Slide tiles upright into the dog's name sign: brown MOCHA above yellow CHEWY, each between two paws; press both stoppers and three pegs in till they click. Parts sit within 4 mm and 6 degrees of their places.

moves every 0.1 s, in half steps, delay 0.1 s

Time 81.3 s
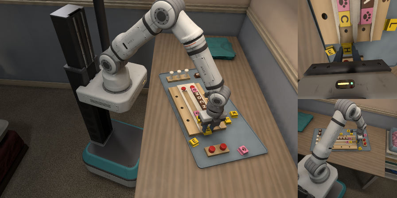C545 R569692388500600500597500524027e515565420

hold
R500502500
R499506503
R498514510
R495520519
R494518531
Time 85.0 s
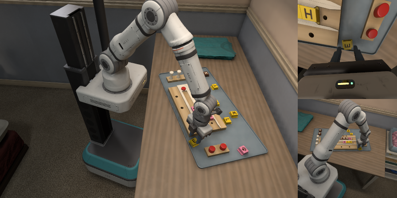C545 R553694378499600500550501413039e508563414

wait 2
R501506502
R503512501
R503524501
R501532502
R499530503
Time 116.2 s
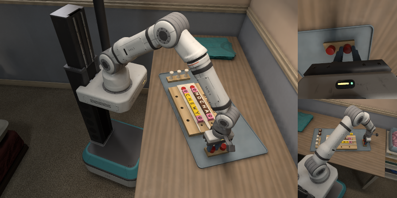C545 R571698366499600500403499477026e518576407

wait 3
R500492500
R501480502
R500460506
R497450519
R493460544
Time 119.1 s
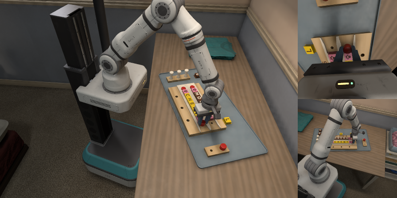C545 R566695401498600500403499477026e516563426

R500502500499500498509
R500502500
hold
hold
hold
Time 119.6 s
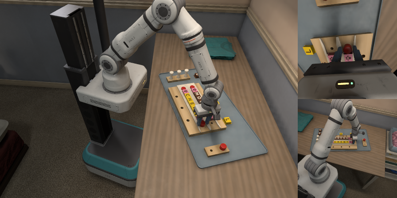C545 R566696401499600500403499477035e516563426

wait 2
R498494501
R498486501
R500480500
R500478500500500500475
R500484500
hold
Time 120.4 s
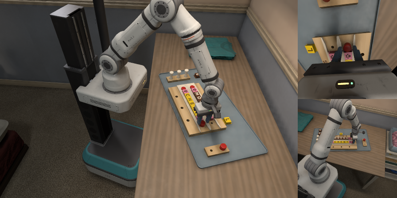C545 R566693401499600500403499477035e514561427

R500500500
R500502500
R500504500
R500504500
R500508500
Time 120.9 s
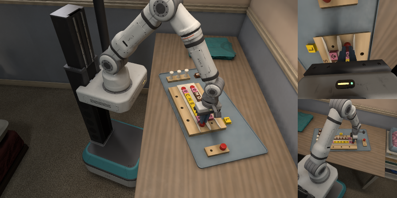C545 R566692401499600500403499477009e514561427

R500514500
R500518500
R500522500
R500524500
R500526500
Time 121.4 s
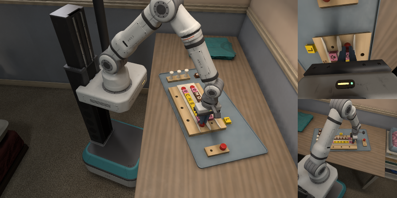C545 R566693401500600500403500477009e515562426

hold
hold
R500516500
R500502500
R504474494
R509444485
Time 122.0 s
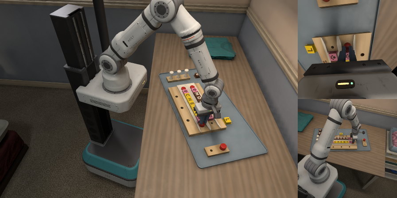C545 R566693401499600500403499477009e515562427

R522436460
R538452432500500500531
R556482402
R564504390
R560526396
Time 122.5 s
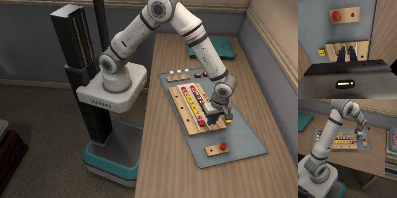C545 R573682388499600500403499477017e513562423

R550540412
R532536443
R517524469
R507510491
hold
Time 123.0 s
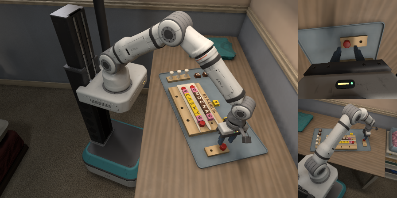C545 R584690369499600501403499476040e522577411

hold
hold
R500502500
R500508500
R500516500
R500524500
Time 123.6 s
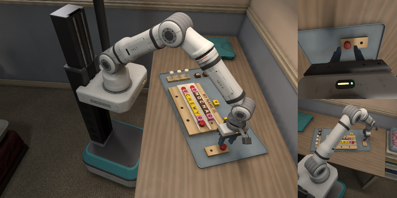C545 R584691369499600500403499477040e522577411

R500528500
R500528500
R500520500
R500512500502498499475
R500506500
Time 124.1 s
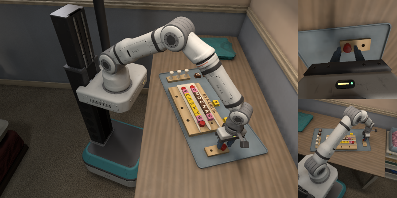C545 R584697369499600500403499477040e524581410

R500504500500500500500
hold
hold
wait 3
R500492500
R499480503
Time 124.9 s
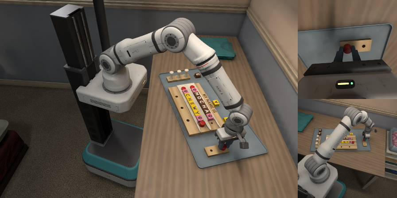C545 R584698369499600500403499476026e525581409

R499460507
R497450519
R493460544
R488480575
R486494606
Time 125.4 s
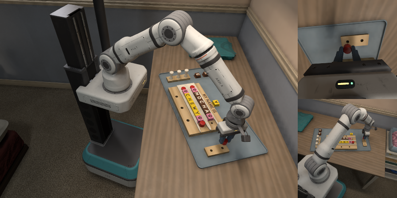C545 R584689373499600500403499476026e522575413

R484498622
R484502615
R486506595
R490508563
R494506533
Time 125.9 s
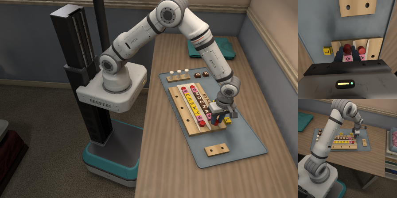C545 R580689400499600500403499476026e520566427

R498502512
hold
hold
hold
R500502500
R500504500
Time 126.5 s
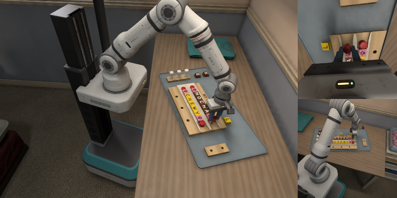C545 R580690404499600500403499476026e520565429

R500508500
R497512499
R498516501
R500518500
R500516500
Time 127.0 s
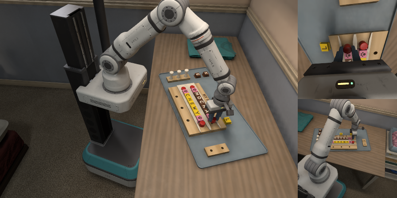C545 R579692404499600500403499476026e521566428

R500514500
R498510501
R500506500500500500510
R500504500500500500509
hold
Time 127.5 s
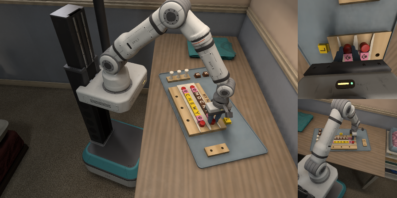C545 R580696404499600500403499476028e522568428

hold
hold
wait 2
R500494500
R500486500
R500478500
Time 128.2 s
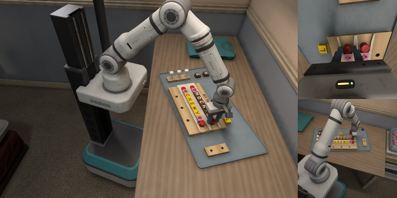C545 R580695404499600500403499476035e523568428

R498478501500500500475
R498484501
hold
R500500500
hold
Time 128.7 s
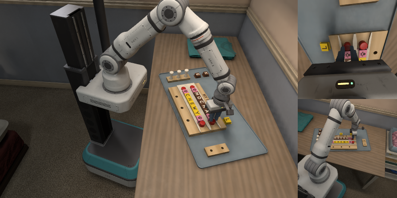C545 R579692404499600500403499476012e520566429

R500502500
R500504500
R500510500
R500514500
R500518500
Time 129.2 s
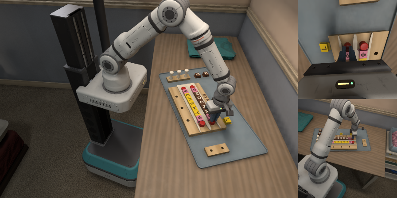C545 R580693404499600500403499476009e521567428

R500522500
R500524500
R500526500
hold
hold
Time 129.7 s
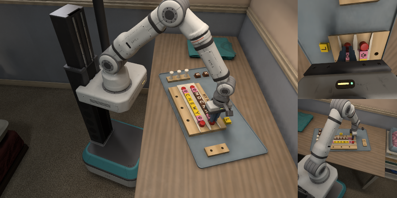C545 R579693404500600500403500476009e522567428

R500516500
R498502501
R496474506
R494446516
R485436541
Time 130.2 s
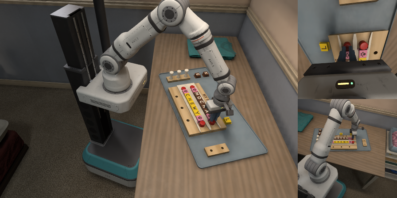C545 R579691405499600500403499476009e521566429

R476452567500500500529
R468476594
R461490612
R454498623
R455500625
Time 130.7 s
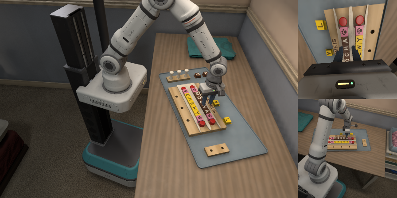C545 R572682426499600500403499476032e512556440

R455500625
R455500625
R455500625
R457500625
R457500625
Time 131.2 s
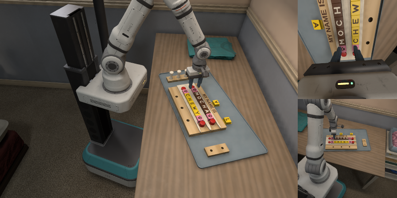C545 R561682457499600499403499476038e505550455

R455500625503500501500
R455500625
R457500620
R463500607
R468500588
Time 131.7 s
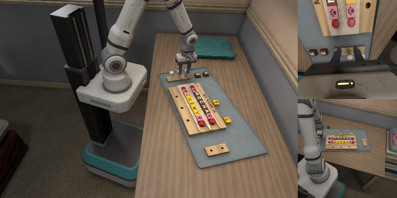C545 R550682487499600499403499476038e499548469

R478500557
R491500530
R498500512
hold
hold
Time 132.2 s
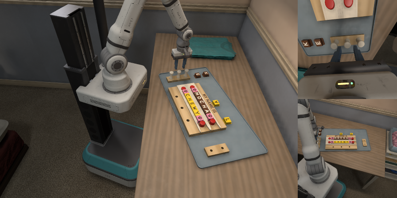C545 R546682498499600500403499476038e497548475

hold
R499504498
R499508498
R501518497
R501526497
R499532498
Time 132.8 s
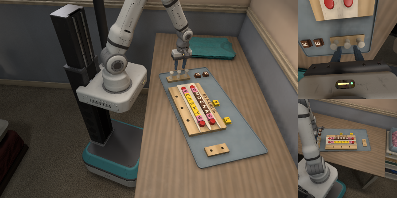C545 R546684498499600500403499476038e499549475

R499530498497500499500
R500522500
R500514500500500500475
R500506500
R500504500
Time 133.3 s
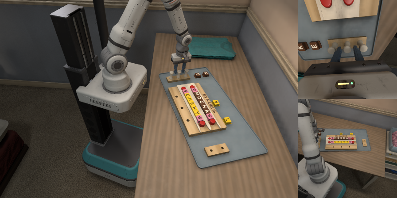C545 R546690497499600499403499476038e503552478

hold
hold
R500502500
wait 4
R500492500
R499478498
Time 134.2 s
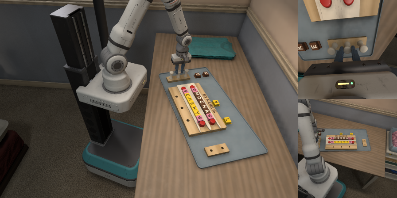C545 R546691497499600500403499476024e504552478

R500454494
R499436483
R501438456
R504456427
R506478396
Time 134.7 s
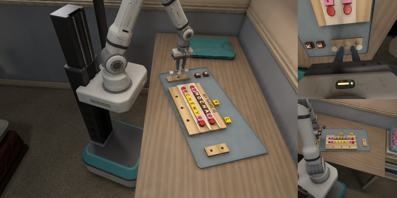C545 R546679491499600500403499476024e495547472

R506494376
R506500365
R507500362
R504500361
R504500361
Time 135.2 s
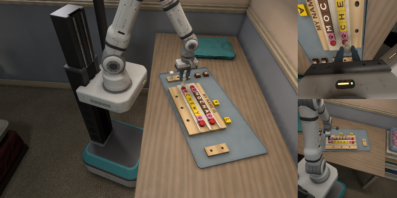C545 R548677460499600501403499476024e492544459

R506500361
R507500362
R505504363
R506508365
R506522380
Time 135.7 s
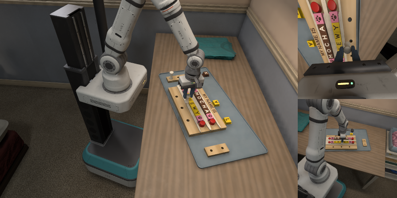C545 R549677426499600501403499476024e494546445

R504532403
R502530438
R503520466
R502510488
hold
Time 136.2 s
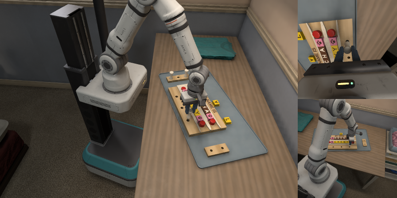C545 R549683408499600500403499476024e500550434

hold
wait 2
R500502500
R498508501
R498512501
R500514500
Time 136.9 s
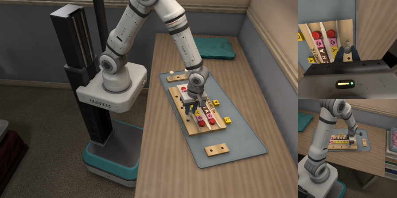C545 R549684408499600500403499476024e500551433

R500514500
R500514500
R500514500
R500516500
R500520500
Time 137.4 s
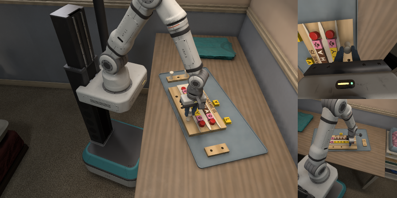C545 R549687408499600500403499476024e503552432

R500520500
R500522500
R500518500
hold
R500512500
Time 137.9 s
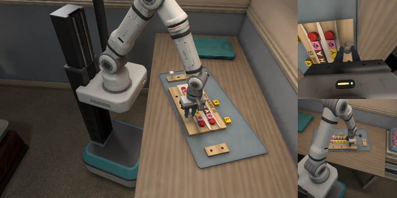C545 R549689408499600500403499476024e504553431

R500510500503500501514
R500506500
R500502500500500500500
hold
hold
hold
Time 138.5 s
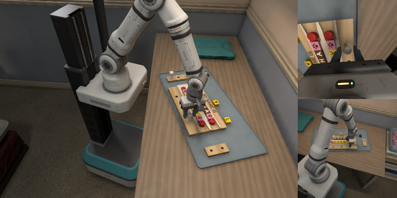C545 R549690408499600501403499476038e504554431

hold
hold
R500490500
R500480500
R500466506
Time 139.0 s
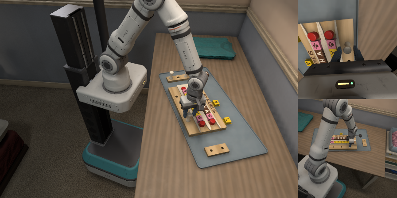C545 R550689408499600501403499476038e504553431

R501460517
R504470546
R507486578
R511496608
R513500629
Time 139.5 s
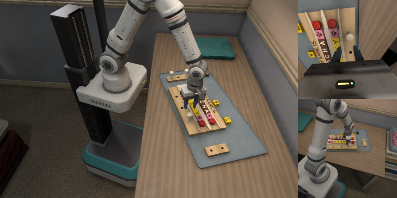C545 R551682419499600500403499476038e499549438

R513500640
R512500642
R512500642
R512500642
R512500642
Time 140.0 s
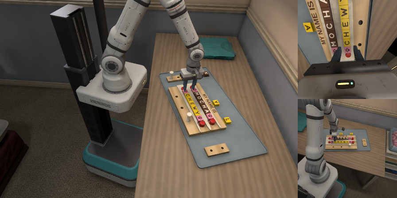C545 R554682454499600499403499476038e500548453

R512500642
R512500642
R513500638
R510500622
R509500598
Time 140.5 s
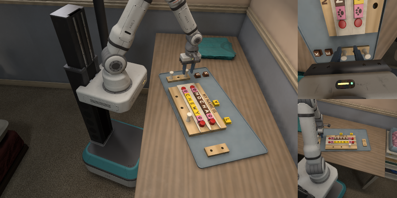C545 R557682489499600499403499476038e503550470

R506500565
R504500535
hold
hold
hold
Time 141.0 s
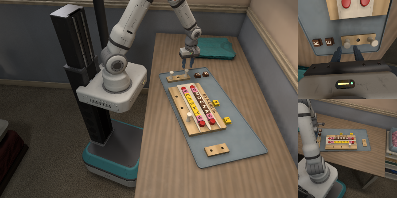C545 R558682500499600500403499476038e504552477

R500504500
R500508500
R500518500
R502526499
R502530499
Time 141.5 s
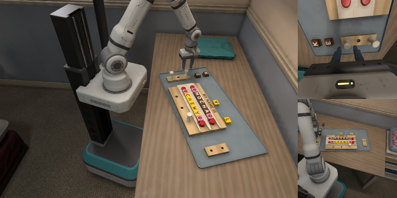C545 R558685500499600500403499476038e505553477

R500530500
R500522500
R500514500500500500475
R500508500
hold
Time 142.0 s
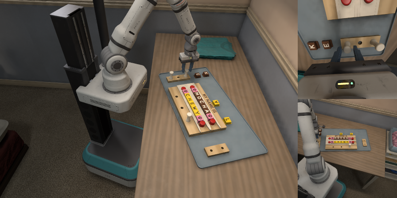C545 R558691500499600500403499476035e509556479

hold
hold
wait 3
R500490500
R500476500
R500454494
